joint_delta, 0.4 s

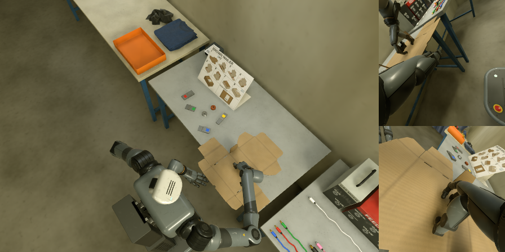R joints 44 39 -61 88 79 -49 -37, 559 -44 806, 1 0 -100, 18 98 0, 33, tips 17 13 110, 27 80 111, 6 44 75, -13 40 67. L joints -21 56 -52 133 3 -38 17, 272 111 770, 0 0 -100, -66 75 0, 28, tips 57 -103 74, 33 -143 96, 6 -153 102, -22 -143 98. Torso joints 699. Base. Camera 25 -288 2438, 26 39 -88, 80 -59 -3

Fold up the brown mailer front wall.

R501494497488499501497504t499498501i500505502m500500500r500500500 L567496503579551388512501t500500500i500500500m500500500r500500499 B500500500
